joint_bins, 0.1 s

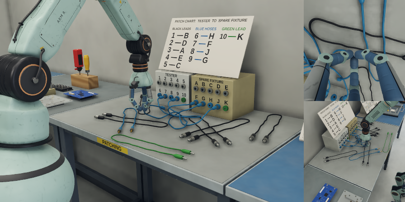R joints -8 27 105 -2 39 -82, 467 69 56, 1 0 -100, -3 100 0, 4, tips 0 -11 145, 8 5 145, -9 5 145. Torso joints 272. Base. Camera -370 -846 415, 67 69 -26, 71 -70 -4

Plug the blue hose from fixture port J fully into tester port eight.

127 126 121 128 136 128 53 128 128 128 128 128 128 128 128 128 128 128 128 128
